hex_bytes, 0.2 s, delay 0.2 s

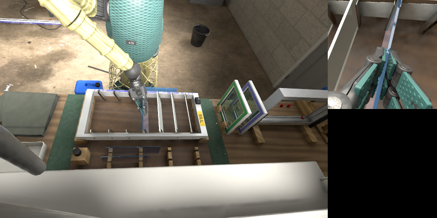R 3 783 511, 32 77 -56, -94 34 -7, 5. Base. Camera 1648, 12 82 56, 99 -15 0

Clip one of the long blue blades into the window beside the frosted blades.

800800800800800800CDB800800800
